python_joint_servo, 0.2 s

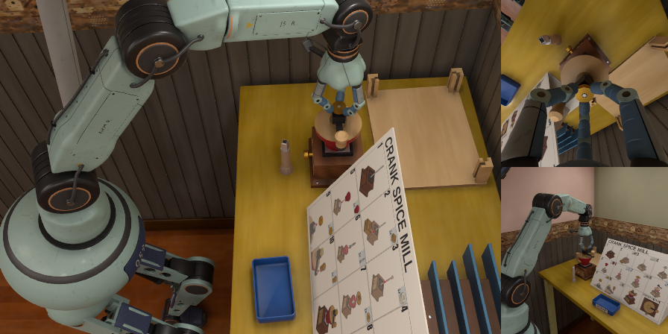R joints -26 24 73 -5 74 4, 492 231 1008, -1 0 -100, 92 38 -1, 23, tips 0 -19 146, 17 8 146, -18 10 146. Torso joints 184. Base. Camera 484 -588 1925, -14 57 -81, 99 12 -8
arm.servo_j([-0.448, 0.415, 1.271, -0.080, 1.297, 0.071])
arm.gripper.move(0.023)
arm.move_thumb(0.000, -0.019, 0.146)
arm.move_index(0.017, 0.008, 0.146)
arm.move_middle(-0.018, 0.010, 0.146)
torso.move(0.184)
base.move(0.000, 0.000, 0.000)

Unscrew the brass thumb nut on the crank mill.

arm.servo_j([-0.445, 0.416, 1.268, -0.078, 1.294, -0.392])
arm.gripper.move(0.008)
arm.move_thumb(0.000, 0.000, 0.137)
arm.move_index(-0.006, -0.003, 0.132)
arm.move_middle(0.005, -0.003, 0.132)
